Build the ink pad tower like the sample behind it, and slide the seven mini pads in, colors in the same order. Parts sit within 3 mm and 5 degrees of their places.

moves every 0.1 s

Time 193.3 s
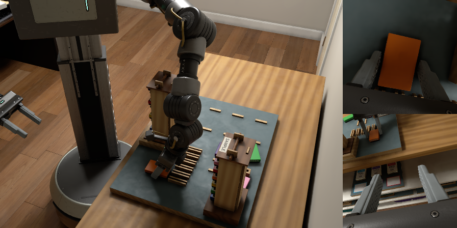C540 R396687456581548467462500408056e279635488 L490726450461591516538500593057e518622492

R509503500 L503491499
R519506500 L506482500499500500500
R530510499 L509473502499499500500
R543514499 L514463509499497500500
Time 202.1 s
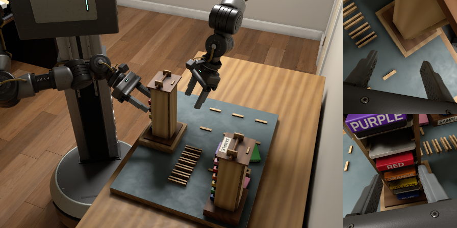C540 R484695495581548466461500408056e367671484 L519691494464592488462497593074e565608558

R470493501 L504505490506482502500
R459494492 L505506487508475502500
R451496481 L507506485508471502500
R446497473500500501500 L507507485509469503500
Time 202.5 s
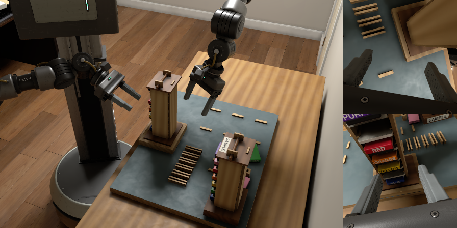C540 R468693492581548466461500408056e352669479 L521693489465593486435487574082e564609554

R445498469 L506507485509468504500
R444498469 L507506485508467504500e498500493
R444498470 L507506485508468504500
R443496471499500500500 L507506485508468505500
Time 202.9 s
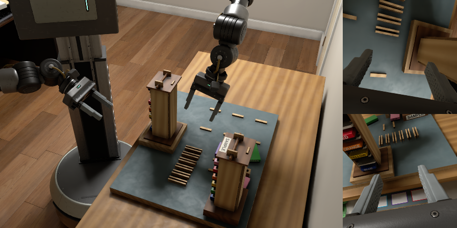C540 R444692480580549466461500408056e326662476 L524696483467593482410475535082e563609551

R442496471e435474505 L507506485508468506500
R443496472500499500500 L507506485507468506500
R443495473 L508507484508468506500
R443495473500499499500 L509507483508468506500
